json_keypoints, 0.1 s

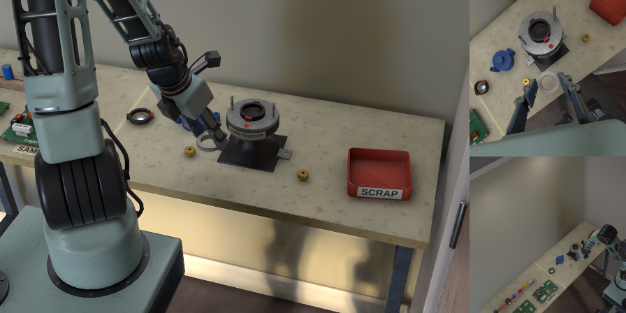R 453 -18 118, 37 -16 -91, -40 -92 0, 53. Base. Camera -527 -402 944, 72 24 -64, 30 -95 -2
{"arm": {"points": [408.4, 1.4, 227.1, 467.7, 15.0, 117.5, 438.8, -51.6, 117.7]}, "base": [0.0, 0.0, 0.000]}

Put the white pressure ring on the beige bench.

{"arm": {"points": [399.8, -1.5, 177.8, 457.0, 15.5, 68.7, 438.0, -46.6, 68.5]}}
